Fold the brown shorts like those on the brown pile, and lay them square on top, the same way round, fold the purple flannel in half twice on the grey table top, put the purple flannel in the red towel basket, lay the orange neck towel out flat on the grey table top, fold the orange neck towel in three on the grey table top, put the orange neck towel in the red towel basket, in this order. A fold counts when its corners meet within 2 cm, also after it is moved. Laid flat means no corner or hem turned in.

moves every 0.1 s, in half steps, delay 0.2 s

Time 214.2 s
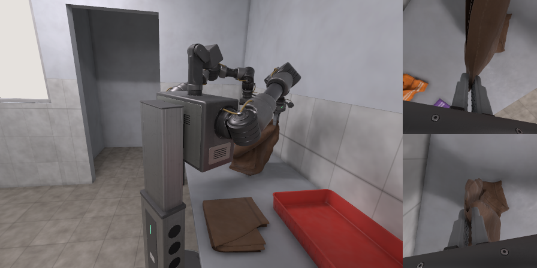C518 R620571536503600507425507435007e596501472 L584568579505600504425507435007e518495564

R498450498e502452500 L498450498e500452500
R500450498e500452498 L498450500e500452498
R500454498e500454498 L498454500e500454500
R500454500e500454500 L500454500e500456500
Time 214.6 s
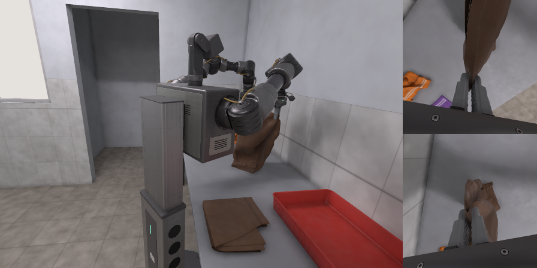C518 R620562536503600507425507435007e596491472 L584559579505600504425507435007e518485564

R500454500e502454500 L500454498e500456500
R500454500e502454500 L500454500e500454500
R500454500e502454500 L500454500e500454500
R500452500e502452500 L500452500e500452500
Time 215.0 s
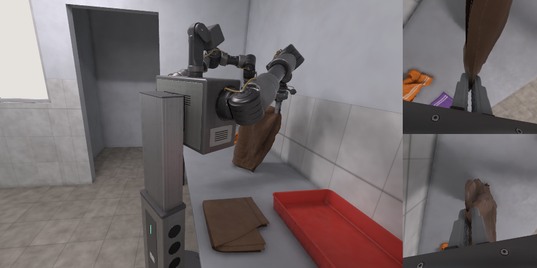C518 R620553536503600507425507435007e596482472 L584550579505600504425507435007e518476564

R500450500e502450498 L500448498e500450500
R500452498e502450498 L498450498e500450500
R500458498e504456497 L498458498e500456502
R498468498e505464497 L498470500e501464504
